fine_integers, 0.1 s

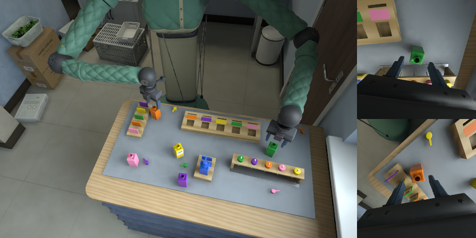R 542 -104 124, 0 0 -100, 56 83 0, 62. L 773 490 125, 0 0 -100, 49 87 0, 62. Base. Camera 1351 106 1159, -56 -6 -82, -3 100 -5
54218,-10413,12434,9272,29996,-72,6161,77327,49000,12506,7925,30397,-53,6213,0,0,0

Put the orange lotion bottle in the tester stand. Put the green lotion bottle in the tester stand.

54347,-10251,11427,9270,29995,-79,6161,77342,49057,11414,7923,30392,-65,6213,3,-20,-1
